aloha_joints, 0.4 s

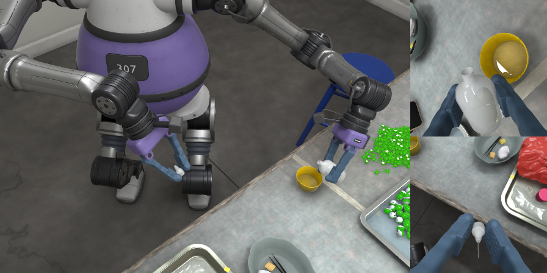R joints 89 -3 -86 72 -94 59 -163, 512 197 189, 17 54 -82, 87 -48 -13, 14. L joints -19 48 40 103 -101 82 -96, 396 545 70, 53 -31 -79, -85 -20 -49, 31. Torso joints 145. Camera 994 308 863, -65 -7 -76, -11 99 0
[-0.338, 0.837, 0.701, 1.800, -1.755, 1.431, -1.678, 0.31, 1.562, -0.059, -1.500, 1.265, -1.638, 1.034, -2.838, 0.14, 0.145]

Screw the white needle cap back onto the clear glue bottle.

[-0.418, 0.836, 0.699, 1.951, -1.989, 1.331, -1.673, 0.22, 1.562, -0.059, -1.501, 1.265, -1.638, 1.034, -2.837, 0.00, 0.145]
